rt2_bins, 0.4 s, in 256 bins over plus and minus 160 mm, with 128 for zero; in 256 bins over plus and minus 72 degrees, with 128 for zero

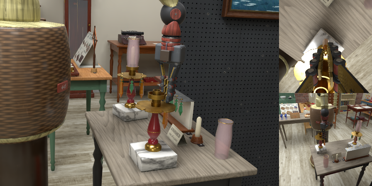R 498 193 227, 0 0 -100, 98 -21 0, 8. Base. Camera 683 -865 524, -25 93 -26, 96 27 6

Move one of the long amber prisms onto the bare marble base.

0 127 124 127 128 128 128 245 128 128 128
